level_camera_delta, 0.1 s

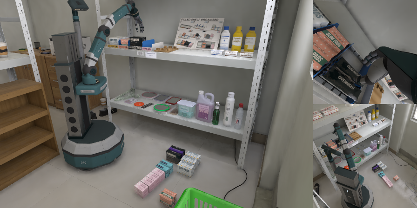R -162 152 2077, 8 98 -20, 49 14 86, 49, tips 15 15 124, 21 79 125, 4 79 125. Base. Camera 1253, 0 40 92, 100 1 0

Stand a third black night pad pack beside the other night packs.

R502500496500501500501t500500500i500501500m500501500 B500500500
